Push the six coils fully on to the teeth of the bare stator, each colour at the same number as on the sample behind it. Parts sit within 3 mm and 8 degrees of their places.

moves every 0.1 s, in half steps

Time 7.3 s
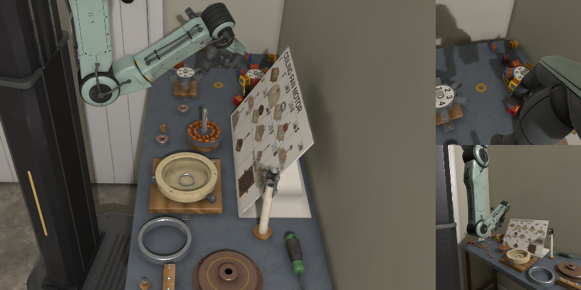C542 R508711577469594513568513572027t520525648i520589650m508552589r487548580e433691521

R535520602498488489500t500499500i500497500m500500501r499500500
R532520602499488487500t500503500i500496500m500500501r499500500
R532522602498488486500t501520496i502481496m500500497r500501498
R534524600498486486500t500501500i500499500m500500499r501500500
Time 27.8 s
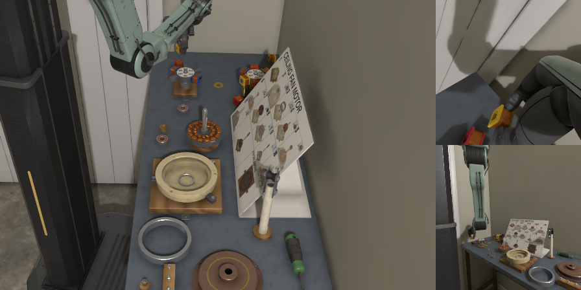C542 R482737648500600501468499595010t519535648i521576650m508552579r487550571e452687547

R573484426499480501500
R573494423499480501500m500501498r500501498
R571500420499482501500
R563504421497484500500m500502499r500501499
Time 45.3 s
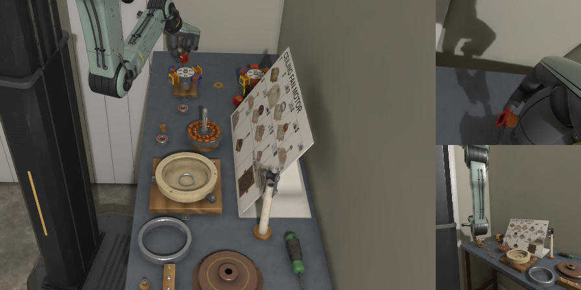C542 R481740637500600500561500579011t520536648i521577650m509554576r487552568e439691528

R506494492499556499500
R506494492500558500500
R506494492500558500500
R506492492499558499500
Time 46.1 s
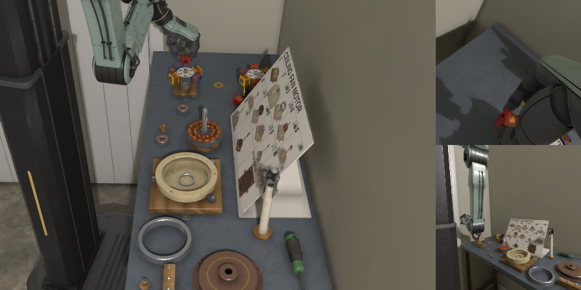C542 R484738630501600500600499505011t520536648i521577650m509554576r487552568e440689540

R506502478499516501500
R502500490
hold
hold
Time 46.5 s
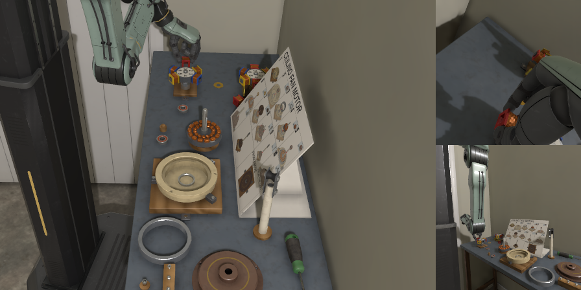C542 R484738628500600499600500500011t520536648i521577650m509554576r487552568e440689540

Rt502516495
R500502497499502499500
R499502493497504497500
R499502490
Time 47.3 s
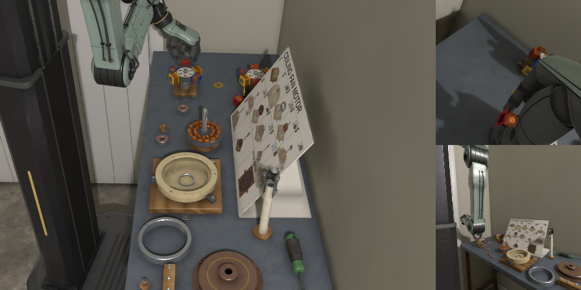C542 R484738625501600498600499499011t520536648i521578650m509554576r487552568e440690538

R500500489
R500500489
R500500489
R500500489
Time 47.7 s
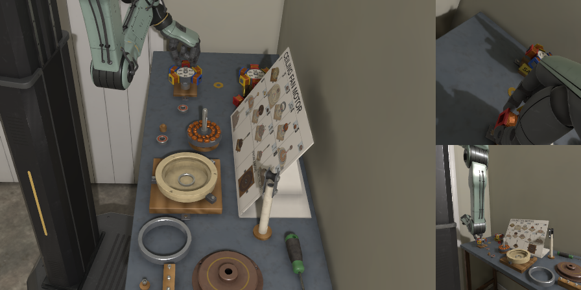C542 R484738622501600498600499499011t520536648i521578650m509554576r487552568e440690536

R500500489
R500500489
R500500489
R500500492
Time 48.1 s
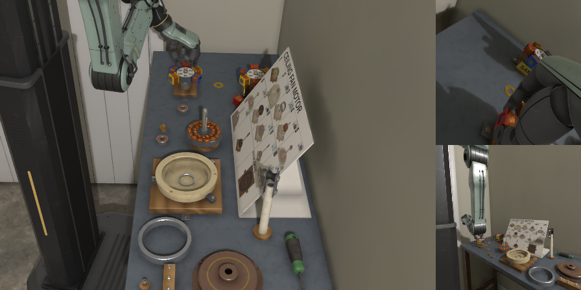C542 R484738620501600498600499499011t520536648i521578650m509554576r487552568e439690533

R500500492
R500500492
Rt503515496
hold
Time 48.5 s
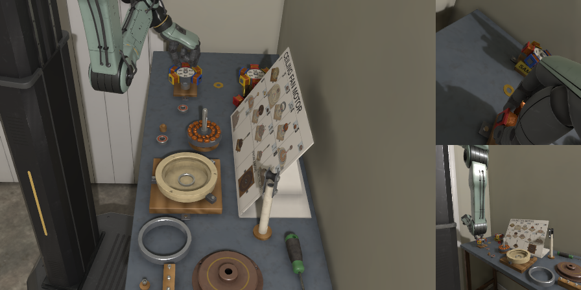C542 R485738619501600498600499499011t521536648i521577650m509554576r487552568e439690532

hold
Rt501509498i502490497
R500498500t500502500i500498500
Rt499500500i500501500
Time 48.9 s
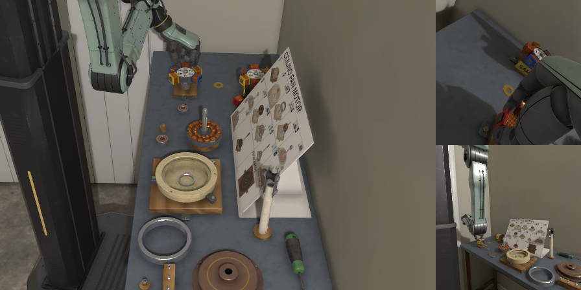C542 R485738619501600498600499499012t521535648i521578650m509554576r487552568e439690532

R500498500t500500499
R500498500t500500499i500501500
Rt500499500i500501500
Rt500497500i499503500
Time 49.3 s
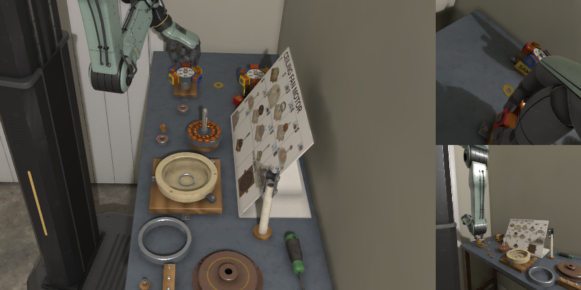C542 R485738619501600498600499499015t520533648i520580650m509554576r487552568e439690532

hold
R500498500i500501500m500499503r500499502
R500478500m500499507r500497507
R501454499t499499501r500497508
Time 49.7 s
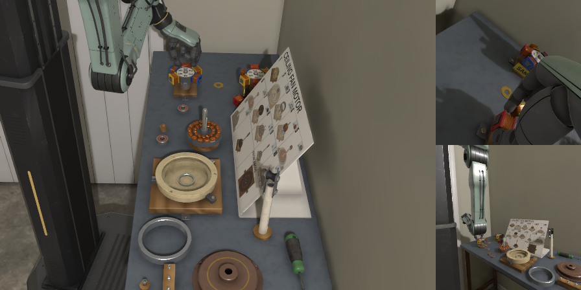C542 R485736619501600498600499499017t520531648i520582650m509553579r487551570e439690532

R516444485500510500500i500501500r500498508
R538446470499522501500t499498501m499500503r500499505
R557464455499534501500t500495500i499505500r500500503
R570486446500542500500i499504500m500500503r500500502
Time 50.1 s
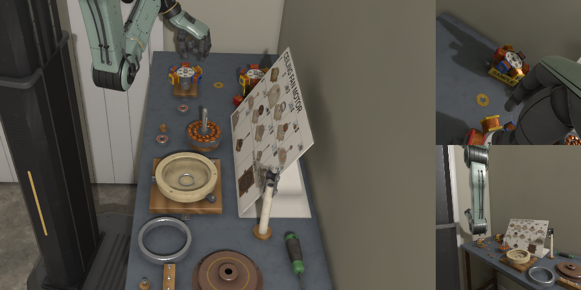C542 R494725612500600498598499479022t519528649i520585650m508553585r487548579e441690535

R573502443500548500500m500500503
R570512446500550500500t500499500
R568520447501550499500m500500503
R568524447500552497500
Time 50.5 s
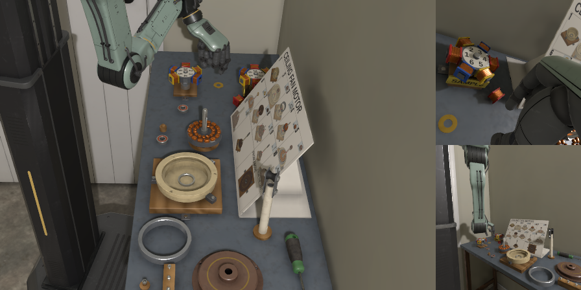C542 R509728600499600500583501445025t520525649i519587650m508553588r487548579e444690537

R568530447499548499500m500500502
R570536449500544500500
R561542457499532499500
R549542468499518499500
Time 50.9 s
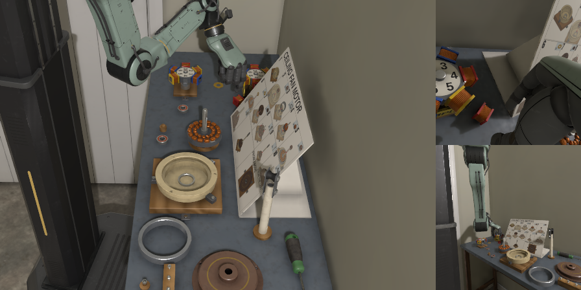C542 R523736589499600500565501424025t520526649i519587650m508553589r487548579e450688541

R529530481500510497500
hold
hold
hold
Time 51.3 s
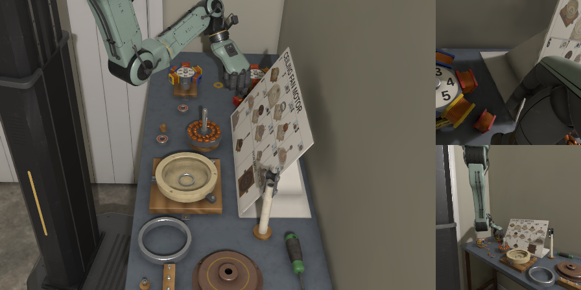C542 R525738588500600500562500422025t520526649i519587650m508553589r487548580e451688541

R508528503500502500500
R517554506500504500500t500502500i500497500
R514554503500504500500t500506500i501494500
R507540502t500509500i501491500
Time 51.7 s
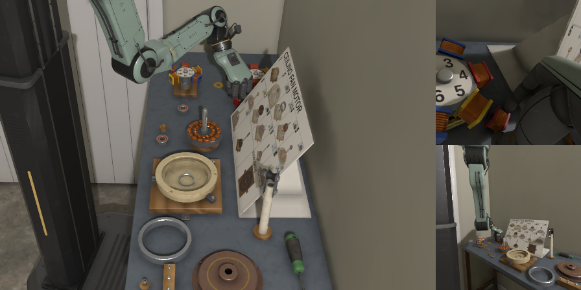C542 R528748589500600500560500420020t520529649i520583650m508553589r487548580e453688543

R500520500t500510500i501494500
R500504500t500504500i501494500
Rt500499500i500498500
Rt500505498i500492498m500500499r500500499
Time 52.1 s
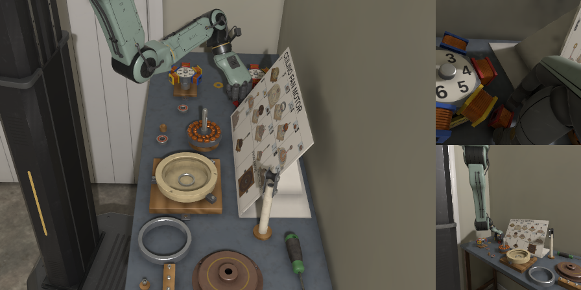C542 R528750589500600500560500420013t520534649i521579651m508553589r487548580e454687543

Rt501513496i501487496m500500496r500500496
Rt502518495i503483495
R499500499m500500496r500500496
Rt502517495i503483495m500500496r500500497
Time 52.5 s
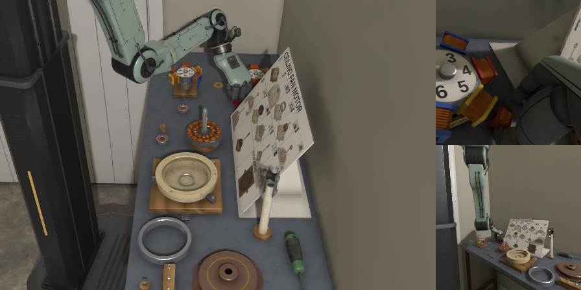C542 R528750589500600500560500420010t520535648i521577650m508553585r487548575e453688543

R496496498m500500496r500500497
R479478495500492500500m500500496r500500497
R459462492500482500500m500500496r500501497
R438462487500466500500
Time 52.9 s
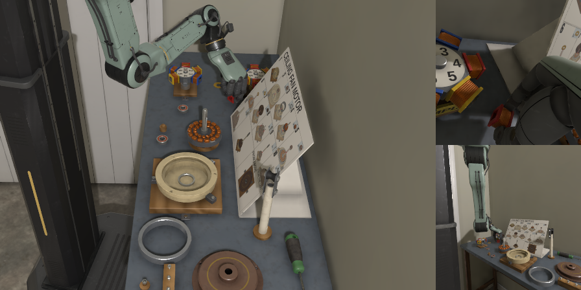C542 R522744588500600500568500426010t520535648i521577650m508553579r487549571e449689539

R426470485500452500500m500500497r500501497
R426478485500444500500
R430484486500442500500m500501497r500501498
R430488489501442499500
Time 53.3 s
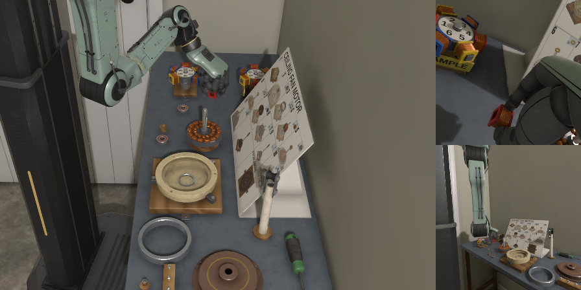C542 R506740584501600500592499461011t520535648i521577650m508554576r487550568e436691520

R430488492501444499500r499502499
R424490495501446501500
R422492499501452501500
R437496509501468501500
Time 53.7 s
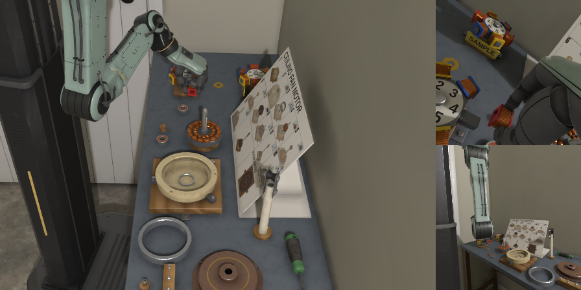C542 R491738584501600500600499494011t520535648i521577650m508554575r486552568e429688501

R457502518501484501500
R478504515
hold
R499500501
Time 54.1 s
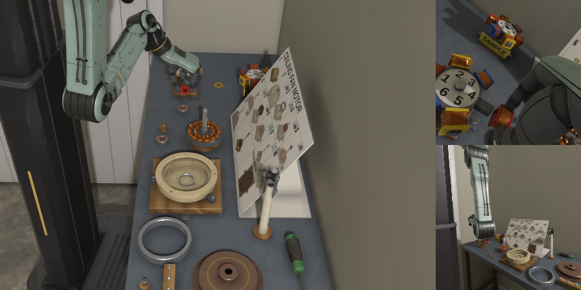C542 R486738586501600501600499501011t520535648i521577650m508554575r486552568e431688498

hold
hold
R500500503
R500500508501500499500
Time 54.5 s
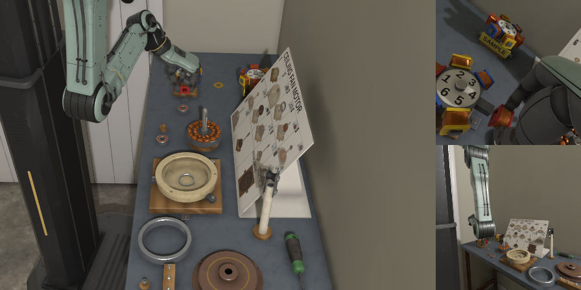C542 R485738587501600501600499501011t520535648i521577650m508554575r486552568e431688499

R500498511
R500498511
R498500510
R498500510
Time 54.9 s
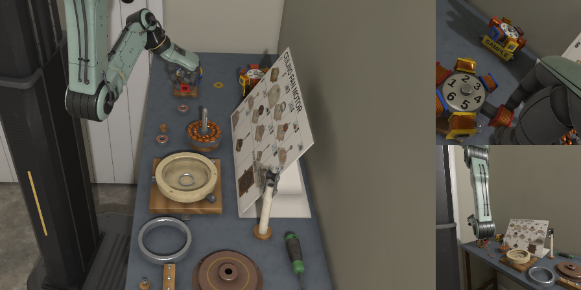C542 R485738589501600502600499501011t520536648i521577650m508554575r486552568e431688500

R500500511
R500500511
R498500510
R498500510
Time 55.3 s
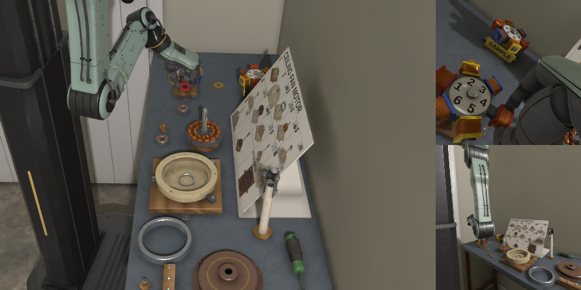C542 R485738591501600502600499501011t520536648i521577650m508554575r486552568e432689502

R500500511
R500500511t503516496
R498500510
R498500510
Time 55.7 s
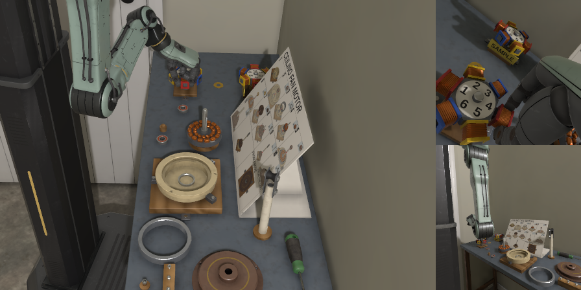C542 R485738593501600502600499501011t520536648i521577650m508554575r486552568e433689505

R500498511
R500498511
hold
hold
Rt503512497i502487496
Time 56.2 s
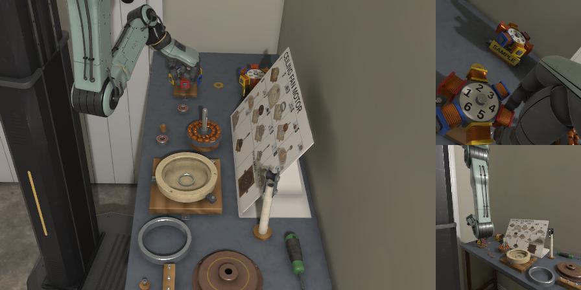C542 R485738595501600501600499501011t519536648i521577650m508554575r486552568e434690506

R500498503t501504499i501495499
R499496501t500499500i500501500
hold
Rt500499500
R500498500t500499500i500500499
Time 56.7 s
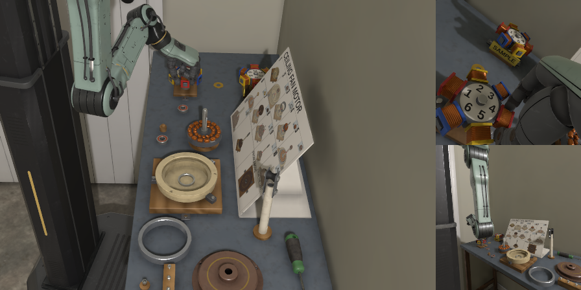C542 R485737595501600502600499501014t519534648i521579650m508554575r486552568e434690506

Rt500497500i499502500
Rt500497500i499503500
Ri500503500
R500480500m500499505r500498504
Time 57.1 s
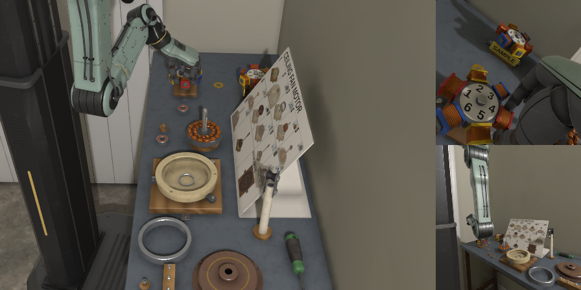C542 R485737595501600502600499501018t519531648i520582650m508554576r486552568e434690506

R501450499i500500499m500499507r500499506
R503428494497496500500t500496500i499503500m500501508r501499506
R506416492493488498500t500492500i499506500m500500507r501499506
R506438492493488498500t500489500i499510500m500500503r500499505
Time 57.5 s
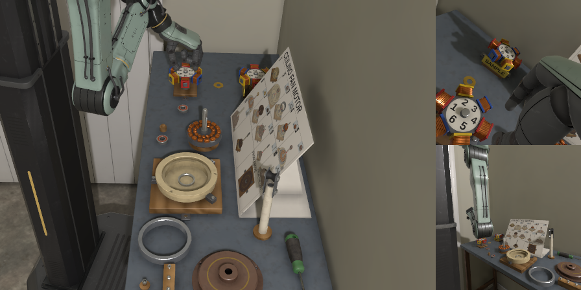C542 R486721594502600499600498507025t519526648i520587650m508553585r487550576e434690508

R503476497i500507500m499500503r500498505
Rm499500503r500499503
Rm500499504
R500500500m500500502
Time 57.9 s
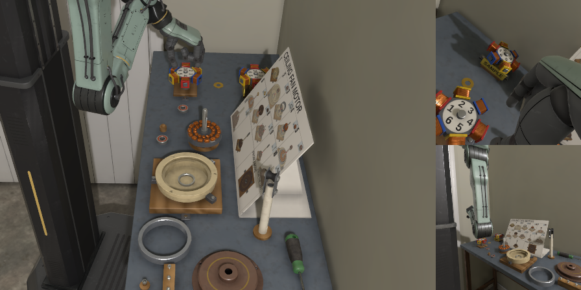C542 R486720594502600498600498508034t519519648i520592650m508552589r487548579e434690509

Rm500500501
hold
hold
hold
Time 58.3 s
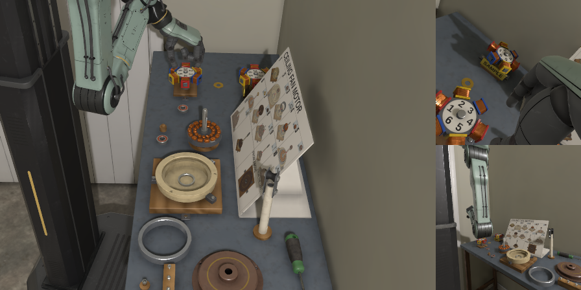C542 R486720593502600498600498508034t519519648i520592650m508553589r487548579e434690509

hold
hold
hold
hold
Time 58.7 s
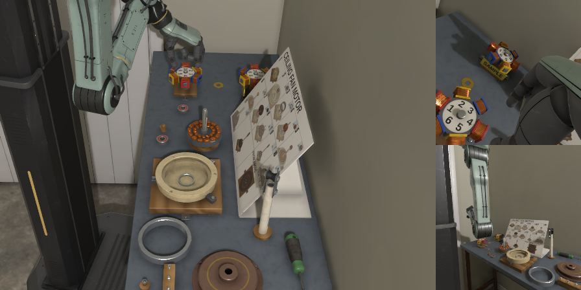C542 R486720593502600498600498508034t519519648i520592650m508553589r487548579e434690509

done
